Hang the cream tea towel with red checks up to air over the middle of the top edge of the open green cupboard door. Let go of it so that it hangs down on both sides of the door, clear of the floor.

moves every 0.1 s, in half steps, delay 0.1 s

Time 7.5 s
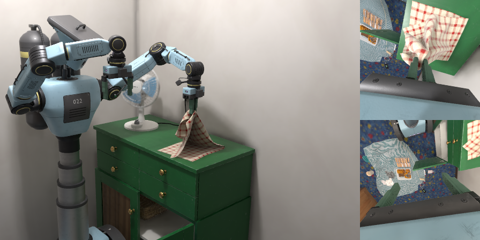C516 R436593662500600500572500569110e364556647 L517627730500600500565500576012e473563789

R500462500e500460500 L500462500e502460501
R500458500e500460500 L500458500e500460500
R500458500e500460500 L500458500e500460500
R500460500e500460500 L500460500e500460500
R500460500e500460500 L500460500e500460500
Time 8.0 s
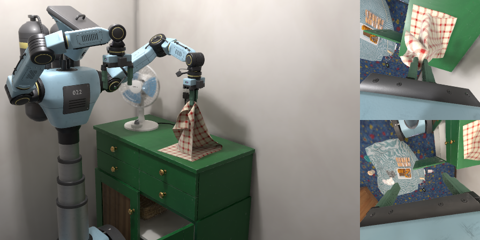C516 R436582662500600500572500569110e364545647 L517616730500600500565500576012e473552789

R500460500e500460500 L500460500e500460500
R500460500e500460500 L500460500e500460500
R500462500e501460498 L500462500e500460500
R500460500e500460500 L500458500e500458500
R500460500e500460500 L500458500e500458500
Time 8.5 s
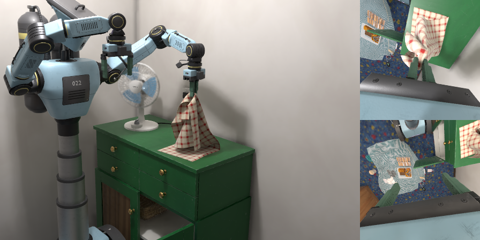C516 R436571662500600500572500569110e365535647 L517606730500600500565500576012e473542789

R500460500e500460500 L500460500e500460500
R500462500e500460500 L500462500e500460500
R500462500e500460500 L500462500e500460500
R500460500e500460500 L500460500e500460500
R500458500e500460500 L500458500e499460502
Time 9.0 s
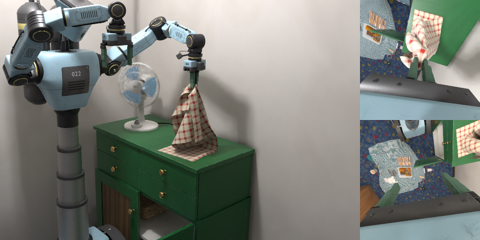C516 R436562662500600500572500569110e364524647 L518596730500600500565500576012e473531789

R500460500e500460500 L500458500e500460500
R500462500e500460500 L500462500e500460500
R500466500e500460497 L500468500e502462501
R500472500e499464494 L500474500e502464501
R500480500e500474497 L500478500e502474501
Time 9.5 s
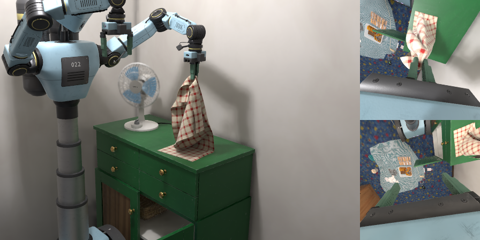C516 R436551662500600500572500569110e364513647 L518586730500600500565500576012e473520789

R500486500e500484500 L500484500e500484500
R500492500
R500496500
hold
hold
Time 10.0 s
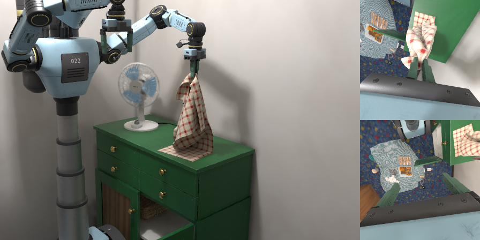C516 R436548662500600500572500569110e364509647 L517583730500600500565500576012e473516789

hold
hold
hold
hold
hold
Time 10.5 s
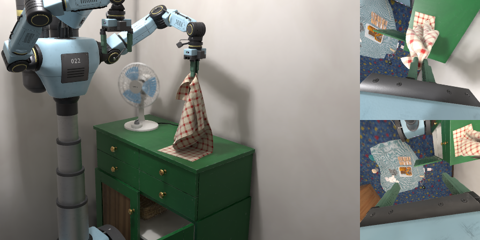C516 R436548662500600500572500569110e364509647 L518583730500600500565500576012e473516789

hold
L500498500501502498500
L506498499505510494500
L514494498508524486500
L521490493514542475500e489478481
